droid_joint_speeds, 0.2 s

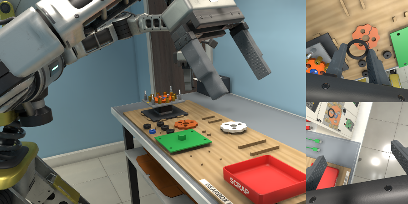R joints 126 70 -96 88 -110 102 -123, 470 -514 289, 37 -41 -83, -74 -67 0, 110. L joints 109 21 -102 75 108 -89 31, 516 99 142, 1 0 -100, -35 -94 0, 34. Torso joints 302. Base. Camera 328 -906 378, 6 96 -27, 99 -9 -8

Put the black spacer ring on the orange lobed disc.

[0.00, 0.00, 0.00, 0.00, 0.00, 0.00, 0.00, 0.00, 0.08, 0.90, 0.08, 1.00, -0.13, -0.06, -0.58, 0.70, -0.001, 0.000, 0.000, 0.00]
